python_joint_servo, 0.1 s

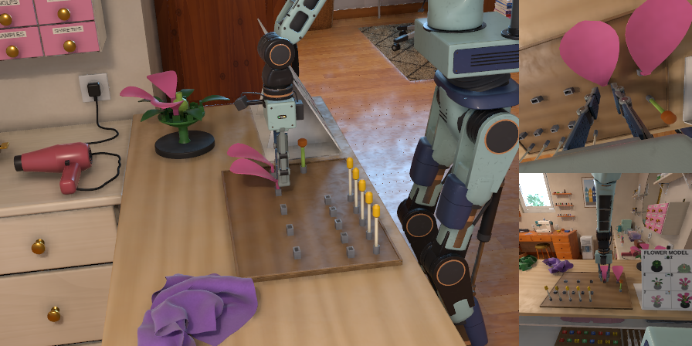R joints -43 57 -19 92 28 36 8, 501 258 839, 0 0 -100, 1 -100 0, 28. Torso joints 438. Base. Camera 650 1708 1527, -6 -90 -42, -99 10 -7
arm.servo_j([-0.743, 0.994, -0.339, 1.598, 0.492, 0.630, 0.139])
arm.gripper.move(0.028)
torso.move(0.438)
base.move(0.000, 0.000, 0.000)

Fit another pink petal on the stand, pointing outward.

arm.servo_j([-0.736, 1.012, -0.329, 1.595, 0.497, 0.612, 0.134])
